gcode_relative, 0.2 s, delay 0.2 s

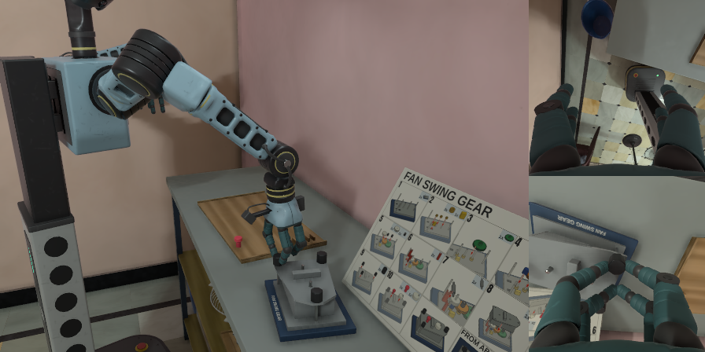R 281 -572 96, 8 -1 -100, 12 99 0, 16, tips 18 -16 131, 19 16 130, -19 5 127, -19 -5 127. L 342 334 297, 0 0 -100, 0 -100 0, 112, tips 19 66 131, 19 -66 131, -19 -66 131, -19 66 131. Base. Camera -239 -1246 555, 54 78 -31, 82 -57 -1

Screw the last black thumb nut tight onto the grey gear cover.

T1 G91 G1 X-6.1 Y-3.5 Z0.0 A-0.2 B0.1 C-23.9 S0.9
